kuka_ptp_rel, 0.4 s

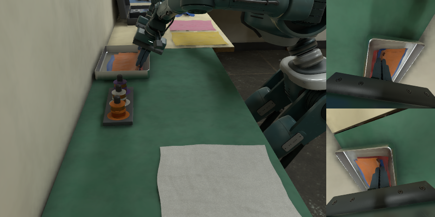R joints 71 59 -76 108 -112 66 -42, 518 -238 40, 41 18 -89, -91 0 -42, 2. L joints 99 12 -111 93 -107 58 -3, 520 -34 41, 41 -17 -89, 91 0 42, 2. Torso joints 267. Base. Camera 478 1162 449, -3 -89 -45, -100 4 -1

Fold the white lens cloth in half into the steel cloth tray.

R: PTP_REL {A1 0.41, A2 -0.80, A3 0.23, A4 -1.41, A5 0.56, A6 0.32, A7 -0.80}
R: GRIP(17.9)
L: PTP_REL {A1 -0.03, A2 -0.12, A3 0.30, A4 -1.16, A5 0.73, A6 0.00, A7 -1.20}
L: GRIP(18.1)
